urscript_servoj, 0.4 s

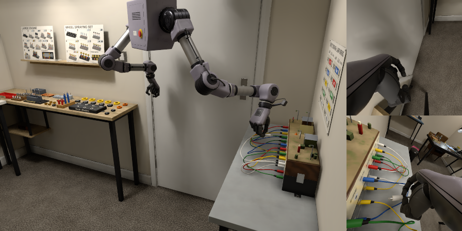R joints 2 35 77 21 -107 164, 303 -588 111, 17 -9 -98, -97 -18 -15, 0, tips 14 38 107, 21 51 110, 5 45 63, -12 43 56, -28 40 51. L joints -52 2 136 0 -76 0, 89 279 137, -48 3 -88, -88 2 48, 11, tips 15 -28 108, 22 -64 110, 5 -44 74, -11 -40 66, -27 -38 59. Torso joints 792. Base. Camera -604 -1338 646, 45 82 -35, 87 -49 -3
servoj([0.0277, 0.6114, 1.3468, 0.3720, -1.8594, 2.8642]) # right
rq_move(255) # right
set_thumb([0.014, 0.038, 0.107]) # right
set_index([0.021, 0.051, 0.110]) # right
set_middle([0.005, 0.045, 0.063]) # right
set_ring([-0.012, 0.043, 0.056]) # right
set_little([-0.028, 0.040, 0.051]) # right
servoj([-0.9144, 0.0383, 2.3789, 0.0080, -1.3223, -0.0008]) # left
rq_move(227) # left
set_thumb([0.015, -0.028, 0.108]) # left
set_index([0.022, -0.064, 0.110]) # left
set_middle([0.005, -0.044, 0.074]) # left
set_ring([-0.011, -0.040, 0.066]) # left
set_little([-0.027, -0.038, 0.059]) # left
set_torso([0.792])
set_base([0.000, 0.000, 0.0000])

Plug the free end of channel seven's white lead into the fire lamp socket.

servoj([0.0453, 0.6081, 1.3187, 0.3696, -1.8517, 2.8715]) # right
rq_move(254) # right
set_thumb([0.016, 0.042, 0.106]) # right
set_index([0.020, 0.046, 0.107]) # right
set_little([-0.027, 0.039, 0.051]) # right
servoj([-0.9135, 0.0374, 2.3784, 0.0075, -1.3237, -0.0014]) # left
set_index([0.023, -0.064, 0.110]) # left
set_middle([0.005, -0.044, 0.073]) # left
set_ring([-0.012, -0.040, 0.065]) # left
set_base([0.000, 0.000, -0.0004])
